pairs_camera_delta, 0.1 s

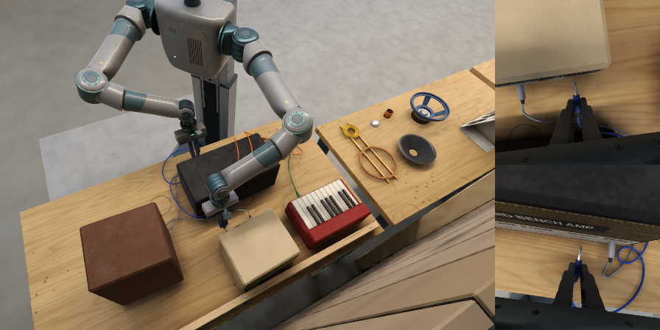R -239 -36 1327, 3 70 71, -88 36 -32, 12. L -99 234 1154, -1 63 77, -87 38 -32, 13. Base. Camera 1168, 8 -54 -84

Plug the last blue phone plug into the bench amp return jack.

R: position x=+6 y=+10 z=-4 rotation rx=+4.5 ry=-1.7 rz=+1.5 grip=-12 | L: position x=+14 y=+5 z=+14 rotation rx=+0.1 ry=+0.2 rz=+0.0 grip=-13 | base forward=+0 left=+0 turn_left=+0.0
